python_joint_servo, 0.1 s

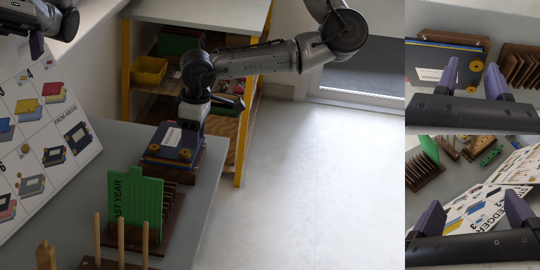R joints -4 7 4 135 32 -79 130, 435 -201 337, 71 42 -57, 68 -61 40, 94. L joints 32 41 -81 114 38 -81 -20, 312 162 114, 1 1 -100, 100 -7 1, 44. Torso joints 563. Base. Camera 1425 349 794, -85 -13 -51, -19 98 7
right.servo_j([-0.074, 0.122, 0.062, 2.348, 0.559, -1.380, 2.268])
right.gripper.move(0.094)
left.servo_j([0.556, 0.720, -1.414, 1.987, 0.656, -1.405, -0.349])
left.gripper.move(0.044)
torso.move(0.563)
base.move(0.000, 0.000, 0.000)

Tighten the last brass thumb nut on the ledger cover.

left.servo_j([0.541, 0.664, -1.411, 1.887, 0.651, -1.359, -0.349])
